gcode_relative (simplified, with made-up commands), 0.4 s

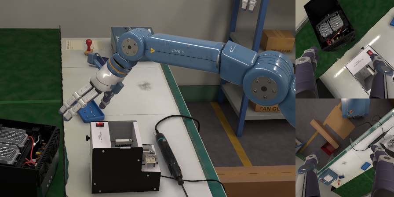R 548 -225 1245, 0 0 -100, 0 100 0, 126, tips 0 -75 146, 12 74 147, -12 74 147. L 773 363 1054, 49 18 -85, -10 -96 -26, 126, tips 0 75 145, 12 -74 147, -12 -74 147. Camera 120 1256 1728, 41 -77 -50, -86 -50 7

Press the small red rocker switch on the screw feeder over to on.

T1 G91 G1 X-2.1 Y-0.1 Z0.3
T2 G91 G1 X-23.0 Y-2.7 Z27.1 A0.0 B-0.1 C0.0 S126.1
